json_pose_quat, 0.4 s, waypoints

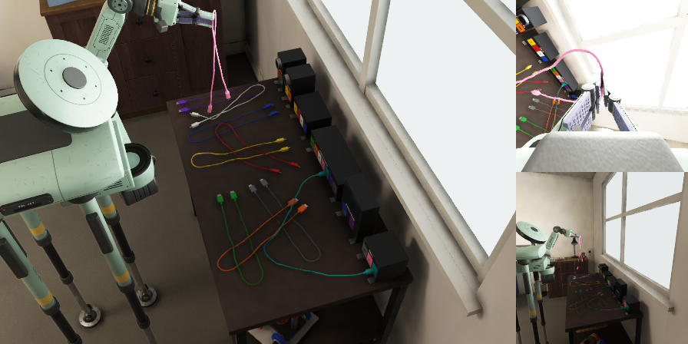R 553 223 557, 90 -25 -34, 26 -30 92, 3. Base. Camera 276 -1103 1483, 19 61 -77, 95 -33 -3
{"arm": {"position": [0.553, 0.223, 0.557], "rotation": [0.416, 0.704, 0.419, 0.395], "gripper": 0.003}, "base": [0.000, 0.000, 0.000]}

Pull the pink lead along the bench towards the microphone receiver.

{"arm": {"position": [0.550, 0.221, 0.547], "rotation": [0.404, 0.717, 0.405, 0.399], "gripper": 0.000}}
